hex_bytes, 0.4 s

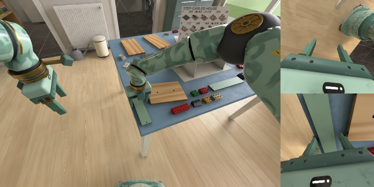R -8 460 323, 1 100 0, 94 -1 34, 71. L -275 303 214, 0 100 0, 41 0 -91, 71. Base. Head 0 50. Camera 482, 0 77 64, 100 0 0

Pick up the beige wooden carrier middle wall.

6D497F4558008029E35A78008008008008008005A7801801803800800
